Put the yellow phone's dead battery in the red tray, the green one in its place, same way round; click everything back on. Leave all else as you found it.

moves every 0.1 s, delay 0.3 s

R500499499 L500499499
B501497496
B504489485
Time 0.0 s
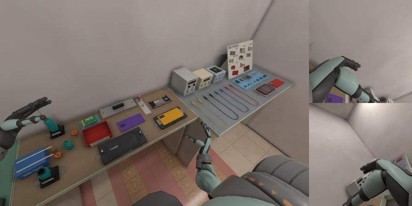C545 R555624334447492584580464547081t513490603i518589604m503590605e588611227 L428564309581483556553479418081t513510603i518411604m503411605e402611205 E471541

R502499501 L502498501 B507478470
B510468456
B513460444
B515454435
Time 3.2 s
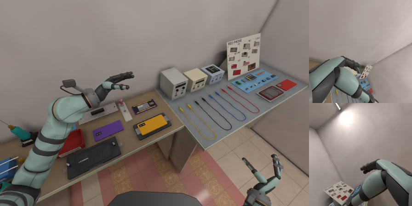C549 R611623275514492599592464484081t513490603i518589604m503590605e566610172 L497563338598483490487479403081t513510603i518411604m503411605e410610276 E511544

E549504
hold
hold
hold
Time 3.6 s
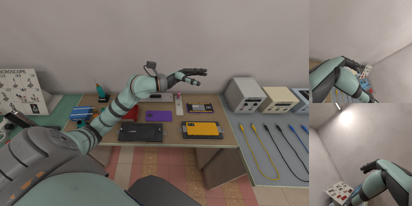C550 R620623227553492584577464448081t513490603i518589604m503590605e537610151 L542563331585483451448479417081t513510603i518411604m503411605e437610310 E535545

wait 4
Li499500500m500507500
Li497500500m500525495
Li496500500m501544478
Li496500500m502543461
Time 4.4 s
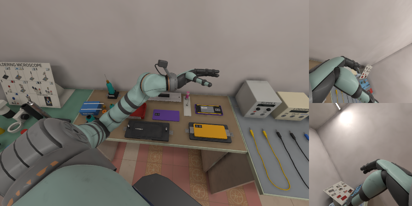C550 R620623224555492583576464446081t513490603i518589604m503590605e535610150 L545563330584483449446479419081t513510603i518411604m503411605e440610312 E537545

Lm501526464
Lm501508482
Lm500501493
Lm500500497
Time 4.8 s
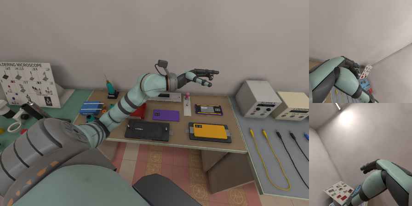C550 R620623224555492583576464446081t513490603i518589604m503590605e535610150 L545563330584483449446479419062t513510603i514412604m504460576e440610312 E537545

hold
L500498499498501499500
L500496498492502497500e501501499
L501493497484503494500e501502498
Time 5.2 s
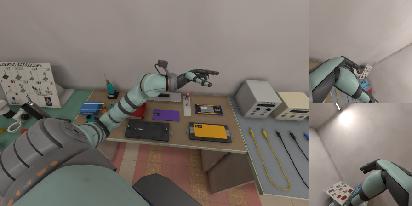C550 R620623224555492583576464446081t513490603i518589604m503590605e535610150 L545563330584483449446479419060t513511603i513412604m505463563e440610312 E537545

L501491496476505491500e502503496
L501489497469507489500e503504494
L500488500461509487500e504505493
L499489504453511485500e504506492
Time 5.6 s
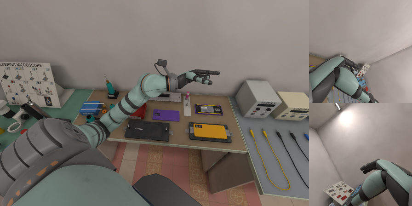C550 R620623224555492583576464446081t513490603i518589604m503590605e535610150 L545560329580468450441469425060t513511603i513412604m505463563e440610311 E537545

L498491509445513483500e504507491
L498494514439515482500e505508490
L498500520434517480500e506508489
L499509525429519478500e506508488
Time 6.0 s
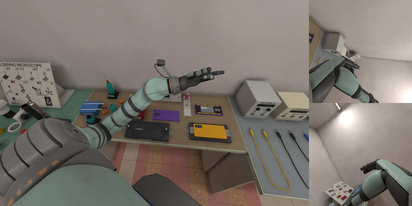C550 R620623224555492583576464446081t513490603i518589604m503590605e535610150 L544555331563427474423446464060t513511603i513412604m505463563e442613308 E537545

L500520527424520477500e506508487
L503531526422520476500
L507541524420520474500
L511550520420517473500e509506488
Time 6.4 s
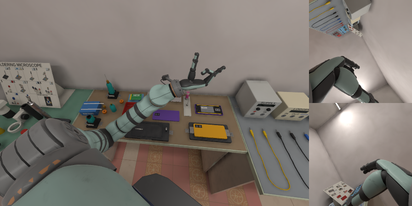C550 R620623224555492583576464446081t513490603i518589604m503590605e535610150 L543557344540421546410475535060t513511603i513412604m505463563e445617302 E537545

L515556513421513472500e510505491
L519560504423509473500e512504494
L522562496426504476500e515502497
L524561489432499481500e517500500
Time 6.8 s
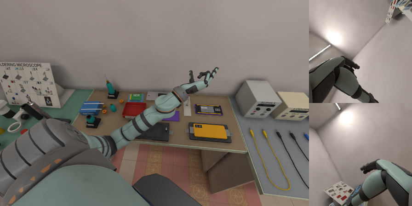C550 R620623224555492583576464446081t513490603i518589604m503590605e535610150 L547579355543497590430562535060t513511603i513412604m505463563e449620297 E537545

L524558483438494486500e519499502
L521553479444491491500e520498504
L517547476452489495500e519498504
L513541475459488499500e518497504
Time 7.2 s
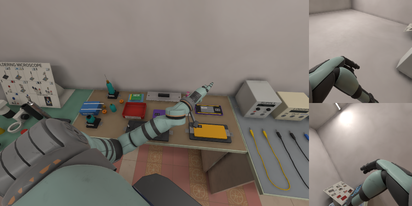C550 R620623224556492583576464446081t513490603i518589604m503590605e535610150 L558609351557563552458577452060t513511603i513412604m505463563e457620296 E537545

L508533476466488501500e516497504
L505526478474489502500e514497503
L503520482480491503500e511498502
L501513487486493503500e509498502
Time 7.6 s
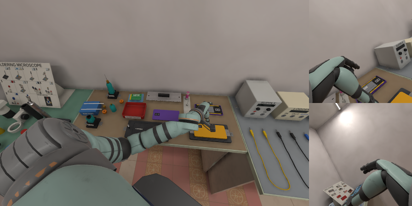C550 R620623224555492583576464446081t513490603i518589604m503590605e534610150 L565631340557582510475529408060t513511603i513413604m505463563e464619297 E537545

L500508492492495503500e506498501
L500503496496498501500
hold
hold
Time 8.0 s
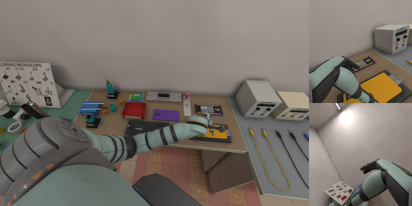C550 R620623224555492583576464446081t513490603i518589604m503590605e534610150 L566639332553585495487502401060t513511603i513412604m505463563e468618298 E537545

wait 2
L499498499
L498497499
hold
L499498500
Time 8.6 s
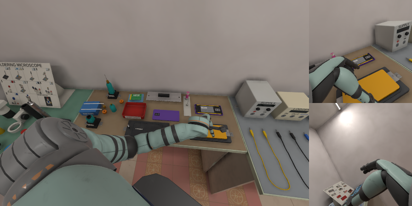C550 R620623224555492583576464446081t513490603i518589604m503590605e534610150 L566640331553585493488500401060t513511603i513412604m505463563e468618298 E537545

hold
hold
Le502502496
Le505505486
L499498500e506506481
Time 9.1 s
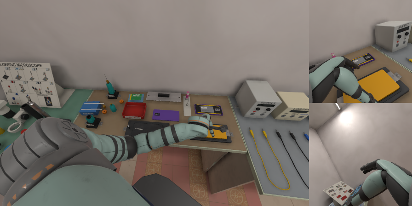C550 R620623224555492583576464446081t513490603i518589604m503590605e534610150 L566640331553585493487500401060t513511603i513412604m505463563e468618298 E537545

Le505503487
hold
hold
Lt500499501i500502501
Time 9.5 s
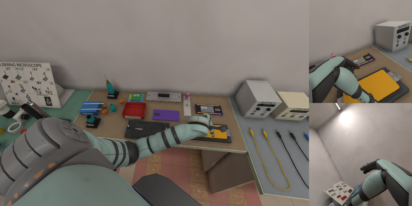C550 R620623224555492583576464446081t513490603i518589604m503590605e534610150 L566639331553585493487500401060t513511603i513412604m505463563e470620292 E537545

Lt500493501i500505501
Lt500490499
Lt500492499i500505498
Lt500498501i500505496
hold
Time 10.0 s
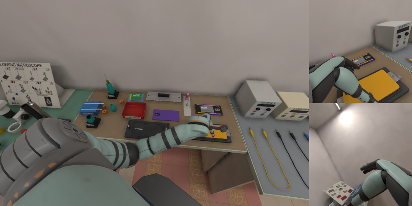C550 R620623224555492583576464446081t513490603i518589604m503590605e534610150 L566640331553585493487500401056t513508604i513416605m505463563e470620291 E537545

Lt501501500i500501497
hold
Lt500498496
Lt500496498i500502500
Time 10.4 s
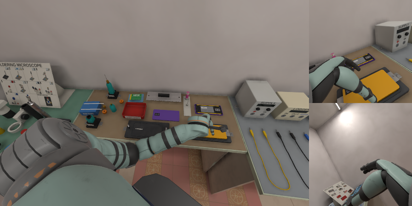C550 R620623224555492583576464446081t513490603i518589604m503590605e534610150 L566640331553585493487500401047t513502605i513422602m505463563e470620292 E537545

Lt499492501i500508500m500500498
Lt500501500i500499500m500501500
Lt500501497i500497500
Lt500502496m500500501
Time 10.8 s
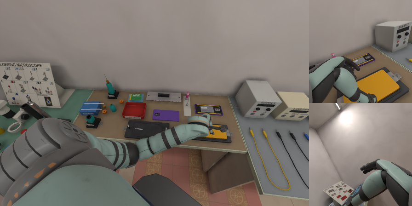C550 R620623224555492583576464446081t513490603i518589604m503590605e534610150 L566640331553585493487500401044t513499603i513423601m505463563e470620292 E537545

hold
L499499500
L502504501e500498507
L505511504e500495515
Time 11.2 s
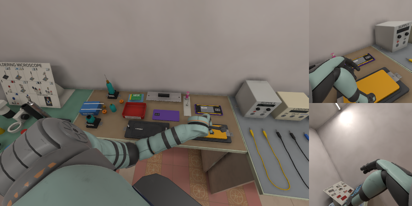C550 R620623224555492583576464446081t513490603i518589604m503590605e534610150 L566640331553585493487500401043t513499601i513422601m505464563e470620292 E537545

L506515505500500501500e500493519
L506515505e501492519
L504509504e501494513
hold
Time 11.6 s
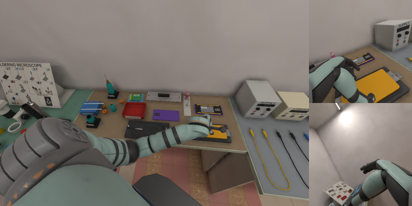C550 R620623224555492583576464446081t513490603i518589604m503590605e534610150 L568643333553585494488500401044t513499600i513422601m505463563e470618297 E537545

hold
hold
hold
L499505500
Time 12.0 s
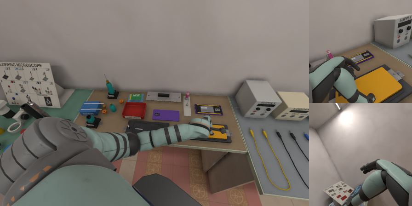C550 R620623224555492583576464446081t513490603i518589604m503590605e534610150 L569647334552585494488500401044t513499600i513422601m505463563e470617300 E537545

L500511500e498498506
L500514500500500499500e498496510
L500515500e499497506
L500511500e500499502
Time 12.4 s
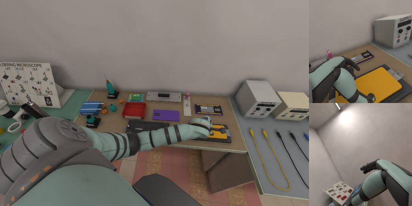C550 R620623224555492583576464446081t513490603i518589604m503590605e534610150 L569649334552585493488500401044t513499600i513422601m505463563e470617301 E537545

L499507500
L499505499
L499503499
L499502499
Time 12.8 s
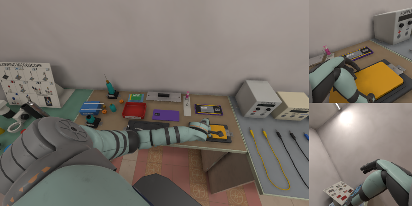C550 R620623224555492583576464446081t513490603i518589604m503590605e534610150 L570655334553585493487500401044t513499600i513422601m505463563e470616302 E537545

hold
Li499501500
hold
Lt499498498i499504497
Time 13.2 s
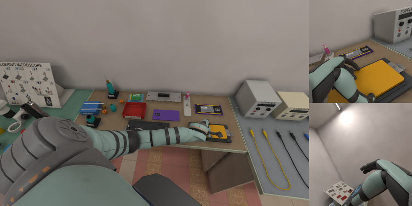C550 R620623224555492583576464446081t513490603i518589604m503590605e534610150 L570656334553585494487500401044t514499600i514421601m505463563e470616303 E537545

Lt499495494i499506494
Lt499495494i499501500
Lt500489501i500514501m500500499
L498498501500499500500t501477501i502527499m500500497
Lt502468498i503537493
Lt501467496m500500497
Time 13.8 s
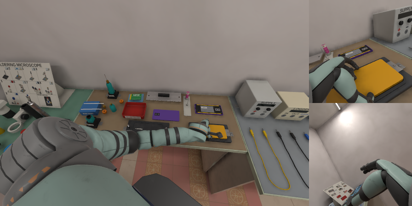C550 R619623224555492583576464446081t513490603i518589604m503590605e534610150 L570656333553585493487500401044t514498596i513420598m505463563e469616302 E537545

Lt501466493i502534491m500500497
Lt501465492i502534491
Lm500500497
hold
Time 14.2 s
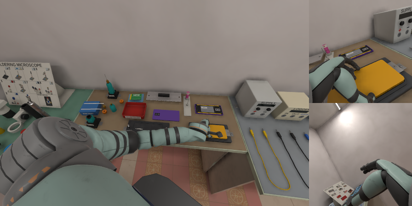C550 R620623224555492583576464446081t513490603i518589604m503590605e534610150 L570656334553585493487500401044t514499599i514422600m505463559e470616302 E537545

L500500500
L500499501m500500498
L500498501
hold
